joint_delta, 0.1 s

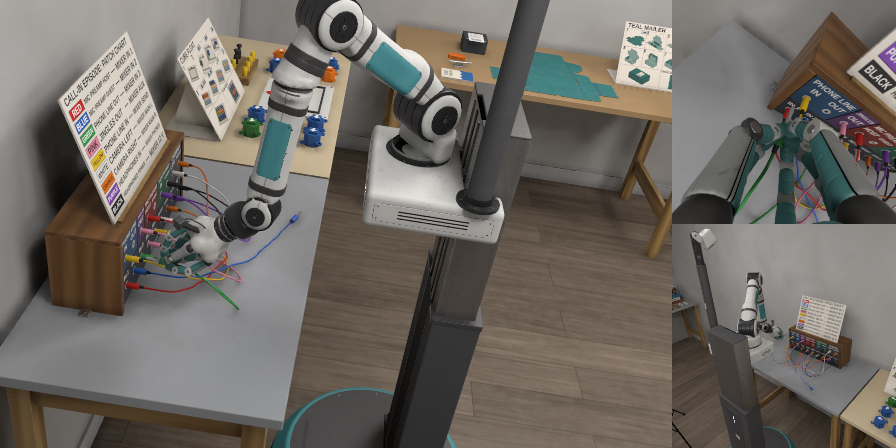R joints -36 46 124 46 -42 99, 560 220 181, 75 -4 -66, -26 -94 -23, 7, tips 0 -11 145, 11 -4 146, 3 7 145, -6 15 148, -14 -9 147. Torso joints 908. Camera 221 1493 1169, 0 -84 -55, -99 -8 13

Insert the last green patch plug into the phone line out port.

R567474536429515514493t500502499i497501498m499498499r501492497l503506497
